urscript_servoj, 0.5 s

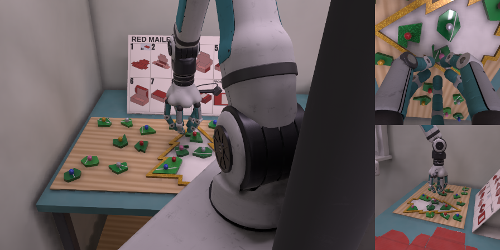R joints 38 27 118 0 35 -116, 424 -282 881, 0 0 -100, 21 98 0, 25, tips 0 -20 147, 19 -6 146, 12 17 146, -12 16 146, -19 -6 147. Torso joints 678. Base. Camera -73 354 1412, 51 -67 -55, -80 -60 0
servoj([0.6634, 0.4750, 2.0553, 0.0075, 0.6115, -2.0308])
rq_move(215)
set_thumb([0.000, -0.020, 0.147])
set_index([0.019, -0.006, 0.146])
set_middle([0.012, 0.017, 0.146])
set_ring([-0.012, 0.016, 0.146])
set_little([-0.019, -0.006, 0.147])
set_torso([0.678])
set_base([0.000, 0.000, 0.0000])

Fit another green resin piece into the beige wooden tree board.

servoj([0.7432, 0.5819, 1.8701, 0.0085, 0.6871, -2.2728])
set_index([0.020, -0.006, 0.146])
set_ring([-0.012, 0.017, 0.146])
